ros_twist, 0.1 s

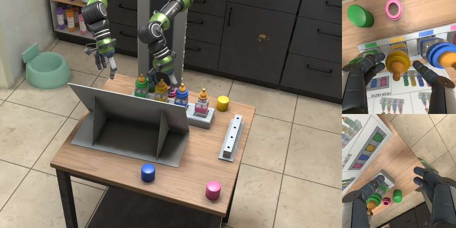R 522 -161 162, 0 0 -100, -76 -65 -1, 60, tips 0 -39 145, 12 38 147, -12 38 147. L 549 64 125, -1 -4 -100, 50 87 -3, 57, tips 0 38 146, 12 -37 147, -12 -37 147. Base. Camera 1981 179 1299, -74 -4 -68, -9 99 4

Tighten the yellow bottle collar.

right_twist: {linear: {x: 0.000, y: 0.000, z: 0.000}, angular: {x: 0.00, y: 0.00, z: 0.00}}
right_gripper: {position: 0.060}
right_thumb: {thumb_x: 0.000, thumb_y: 0.000, thumb_z: 0.000}
right_index: {index_x: 0.000, index_y: 0.000, index_z: 0.000}
right_middle: {middle_x: 0.000, middle_y: 0.000, middle_z: 0.000}
left_twist: {linear: {x: -0.002, y: 0.001, z: 0.006}, angular: {x: -0.01, y: 0.05, z: 2.15}}
left_gripper: {position: 0.057}
left_thumb: {thumb_x: 0.000, thumb_y: 0.000, thumb_z: 0.000}
left_index: {index_x: 0.000, index_y: 0.000, index_z: 0.000}
left_middle: {middle_x: 0.000, middle_y: 0.000, middle_z: 0.000}
cmd_vel: {linear: {x: 0.000, y: 0.000}, angular: {z: 0.00}}
